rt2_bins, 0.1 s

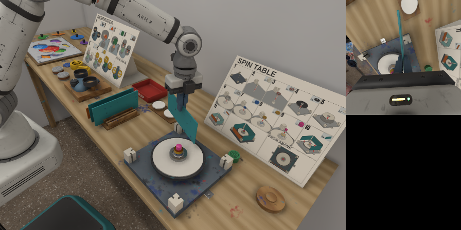R 460 -407 1011, -1 1 -100, 87 -49 -1, 3. Base. Camera -61 -725 1443, 66 44 -61, 58 -81 4

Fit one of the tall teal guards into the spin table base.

0 129 115 127 129 128 142 255 128 128 128
